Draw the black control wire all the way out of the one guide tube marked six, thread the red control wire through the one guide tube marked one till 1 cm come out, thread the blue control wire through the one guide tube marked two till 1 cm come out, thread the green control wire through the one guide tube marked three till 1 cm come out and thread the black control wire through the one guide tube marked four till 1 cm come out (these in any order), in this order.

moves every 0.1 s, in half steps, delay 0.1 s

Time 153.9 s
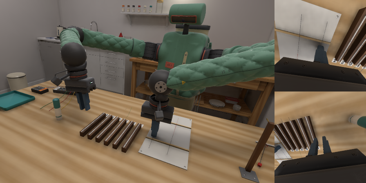C524 R453580380513599494408514536016e403515502 L524596365500600500406500534000e644498353

L503484503
L501470501
L501464501
L501474501
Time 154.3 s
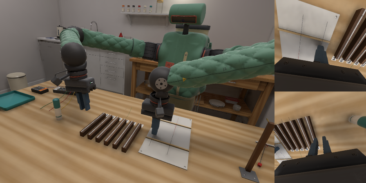C524 R453580380513599494408514536016e403515502 L524592365500600500406500534000e644498354

hold
hold
hold
hold
L507488521e490494501
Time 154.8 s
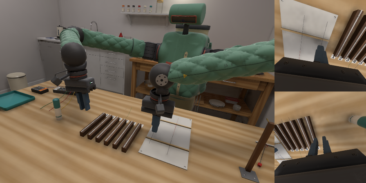C524 R453580380513599495408514536016e403515502 L524590365500600500406500534000e645497354

L508480545
L505478571500502500500
L498484589e470490501
L487492599500502500500e453488501
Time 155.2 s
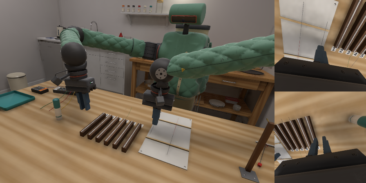C524 R453580381513599494408514536016e403515503 L525587375500600500406500534000e645494355

L478500597500502500500e439492501
L468508596e424500499
L458514586501504501500e414504500
L450518560e414508500
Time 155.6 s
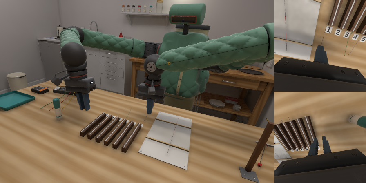C524 R453580381513599495408514536016e403515502 L520588395500600499407500536000e634490356

L450520532
L463514508
L482508493500500500500
L494502491
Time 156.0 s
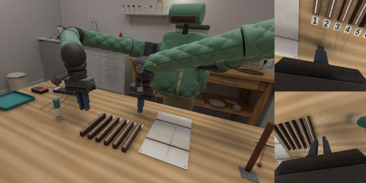C524 R453580380513599495408514536016e403515502 L510592401500600500407500537000e620491356

hold
hold
hold
L500496497
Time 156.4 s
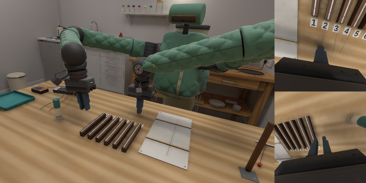C524 R453580381513599494408514536016e403515503 L510593400500600500407500537000e619491356

L500496494
hold
hold
hold
